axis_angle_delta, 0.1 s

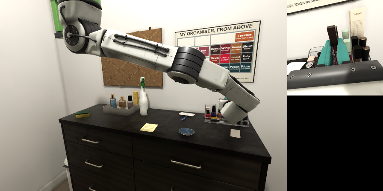R 808 -509 142, 100 1 0, 1 -100 1, 16. Base. Camera -85 -432 361, 88 43 -22, 43 -90 -5

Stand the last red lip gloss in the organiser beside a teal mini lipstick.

position: 0.4 -0.3 -0.4; rotation: 0.27 0.24 -0.93 0.4; gripper: 1.0
base: 0.0 0.0 0.0
